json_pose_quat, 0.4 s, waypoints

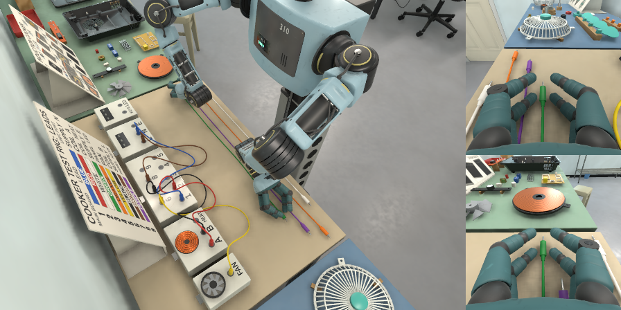R 263 -398 27, 2 -91 -42, -100 -2 0, 20, tips 18 -18 131, 19 18 131, -19 17 131, -19 -18 131. L 256 302 27, -1 91 -42, 100 1 0, 20, tips 18 18 131, 19 -18 131, -19 -18 131, -19 18 131. Base. Camera 664 572 912, -36 -48 -80, -83 55 4
{"right": {"position": [0.263, -0.398, 0.027], "rotation": [0.375, 0.601, -0.591, 0.385], "gripper": 0.020, "thumb": [0.018, -0.018, 0.131], "index": [0.019, 0.018, 0.131], "middle": [-0.019, 0.017, 0.131], "ring": [-0.019, -0.018, 0.131]}, "left": {"position": [0.256, 0.302, 0.027], "rotation": [0.381, -0.594, -0.599, -0.379], "gripper": 0.020, "thumb": [0.018, 0.018, 0.131], "index": [0.019, -0.018, 0.131], "middle": [-0.019, -0.018, 0.131], "ring": [-0.019, 0.018, 0.131]}, "base": [0.000, 0.000, 0.000]}

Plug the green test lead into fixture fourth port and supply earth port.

{"right": {"position": [0.263, -0.400, 0.026], "rotation": [0.377, 0.597, -0.596, 0.383], "gripper": 0.004, "thumb": [0.018, -0.008, 0.131], "index": [0.019, 0.010, 0.131], "middle": [-0.019, 0.010, 0.131], "ring": [-0.019, -0.010, 0.132]}, "left": {"position": [0.256, 0.303, 0.026], "rotation": [0.382, -0.591, -0.601, -0.379], "gripper": 0.008, "thumb": [0.018, 0.011, 0.131], "index": [0.019, -0.012, 0.131], "middle": [-0.019, -0.011, 0.131], "ring": [-0.019, 0.011, 0.131]}}
